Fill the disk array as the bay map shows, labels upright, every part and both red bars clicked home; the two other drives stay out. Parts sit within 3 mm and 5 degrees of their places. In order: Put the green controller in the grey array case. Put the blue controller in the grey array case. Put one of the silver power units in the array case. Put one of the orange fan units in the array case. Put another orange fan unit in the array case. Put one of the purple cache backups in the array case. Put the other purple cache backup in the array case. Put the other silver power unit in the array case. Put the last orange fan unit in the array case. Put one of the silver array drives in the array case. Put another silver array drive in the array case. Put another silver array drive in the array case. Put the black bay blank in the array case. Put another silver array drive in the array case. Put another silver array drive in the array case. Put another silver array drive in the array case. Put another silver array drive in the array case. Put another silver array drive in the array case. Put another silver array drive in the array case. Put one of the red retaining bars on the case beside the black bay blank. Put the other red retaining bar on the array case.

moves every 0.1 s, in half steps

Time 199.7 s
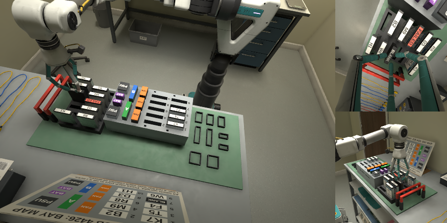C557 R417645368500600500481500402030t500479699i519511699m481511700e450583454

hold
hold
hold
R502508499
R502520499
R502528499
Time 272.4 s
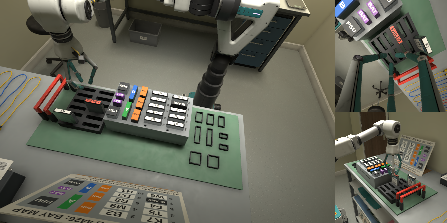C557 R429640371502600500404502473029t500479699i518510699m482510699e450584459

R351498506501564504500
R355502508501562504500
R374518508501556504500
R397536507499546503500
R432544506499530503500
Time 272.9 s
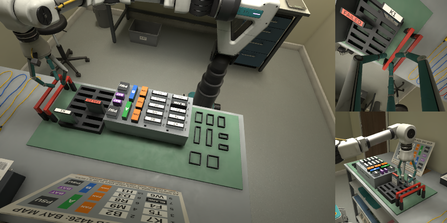C557 R400644372501600500401501515029t500479699i518510699m482510699e450585450

R463544505
R485530503
hold
hold
hold
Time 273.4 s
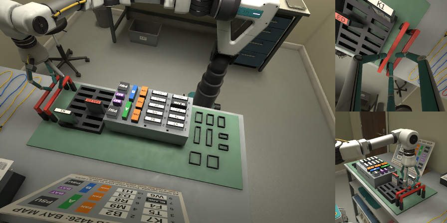C557 R397649372500600500402500519029t500479699i518510699m482510699e450586448

Re501486490
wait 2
R508500502
R514504503500498500500
R514510503
R511516502
R506520501
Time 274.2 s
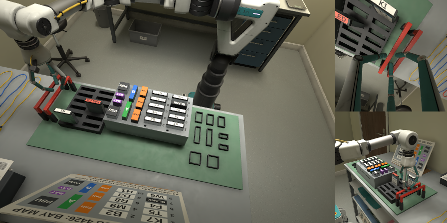C557 R398651372500600500402500518029t500479699i518510699m482510699e450586450

R503522501t500503500i498499500m502499500
R503518501t500505500i496498500m504498500
Rt500505500
Rt500505500i496498500m504498500
R504500502t500501500i496498500m503498500
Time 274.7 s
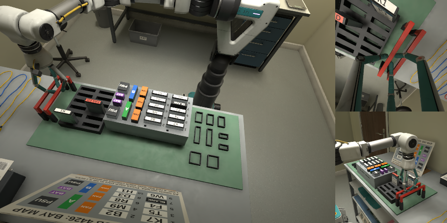C557 R398654372500600500402500518021t500484700i515509699m486509699e450587450

Rt500506498i493495498m507495498
Rt500517493i480487491m520487491
Rt500528487i469481483m531481483
Rt500530487i471480484m529480484
Rt500531487i478479487m522479487
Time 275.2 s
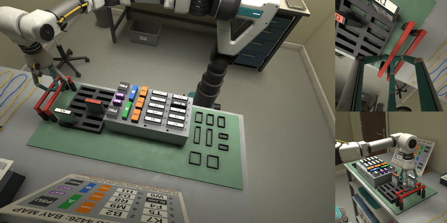C557 R398655372500600500402500518008t500487698i504507696m496507696e450587450

R503494501t500529488i478478487m522478487
R503482501i478477486m521477486
R503466501i479476486
R504436502m521476486
R508408502
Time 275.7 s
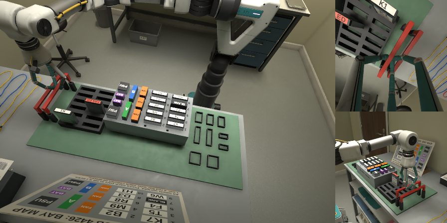C557 R398649372500600500402500518007t500486698i505506696m496506696e450586449

R528388499i480476487m519476487
R552384495
R586404489
R613430486i473481484m527481485
R633460485
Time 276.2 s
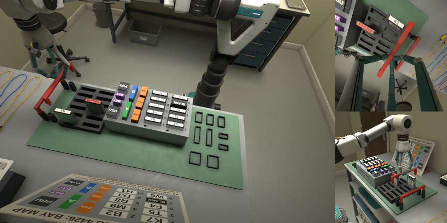C557 R411631370499600500402500518007t500486698i504506696m496506696e450584450

R644480483
R648490482
R651496483
R652498480
R652498480
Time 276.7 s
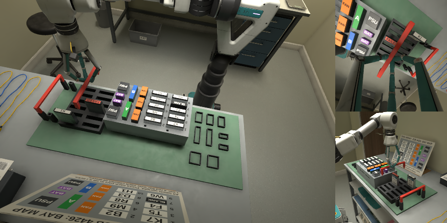C557 R439630366499600500402499518007t500486698i504507696m496507696e450584454

R652498480
R650498481
R650498481e498494468
R650498481e500494460
R650496481e502492451
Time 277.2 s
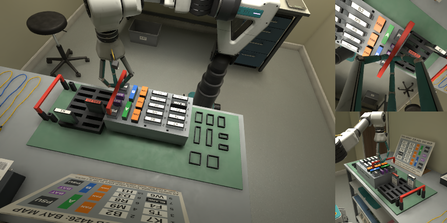C557 R467630361499600500402499518007t500486698i504507696m496507696e450583448

R650498481e505494442
R650498481e507494434
R650498481e510494427
R650498481e512494420
R650498481
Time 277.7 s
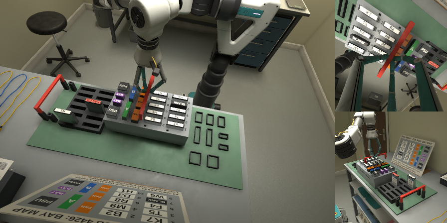C557 R496630357499600500402499518007t500486698i504507696m496507696e451582434

R644502483
R631508484
R599522488
R567532492
R535532499
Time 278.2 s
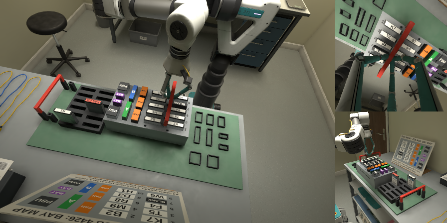C557 R517634354499600500402499518007t500486698i504507696m496507696e456582418

R516524502
R507514503
hold
hold
hold
hold
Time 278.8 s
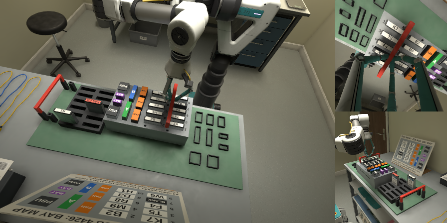C557 R518637354500600500402500518007t500486698i504507696m496507696e456583418

R507502503497500495500
R508506505493500490500
R508516505
R505522504
R506526501498500497500
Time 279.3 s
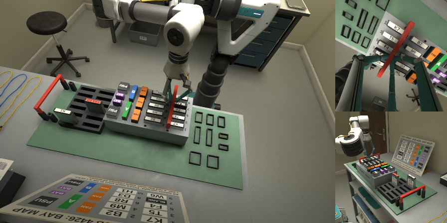C557 R519640354504600497402505518007t500486698i504507696m496507696e454585421

R504524502
R503522501
R502518503
R503518501
R503516501
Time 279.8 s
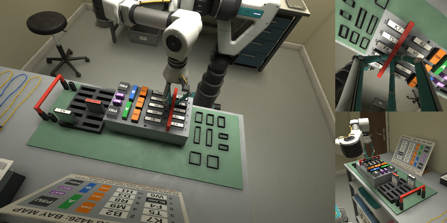C557 R519644354505600497402505518007t500486698i504507696m496507696e454587422

R501512502
hold
hold
R504498502
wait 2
R503500501
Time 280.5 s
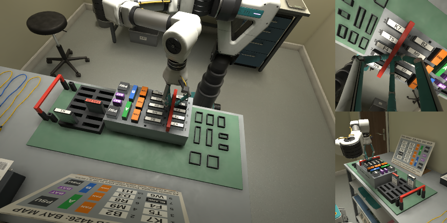C557 R519646354505600497402505518007t500486698i504507696m496507696e454587422

R503504501t500529488i475481485m525481485
Rt500521493i483486491m517486491
Rt500506498i500495499m500495499
Rt500496501i512502503m489502503
Rt500495501i514503503m486503503
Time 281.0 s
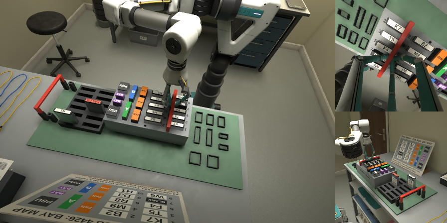C557 R519646354505600497402505518009t500485698i505507697m495507696e454587422

Rt500495501i514503503m485504504
Rt500497501i516504504m483504504
Rt500499500i517504504m481504504
Ri519504505m480504505
Rt500501500i520505505m479505506
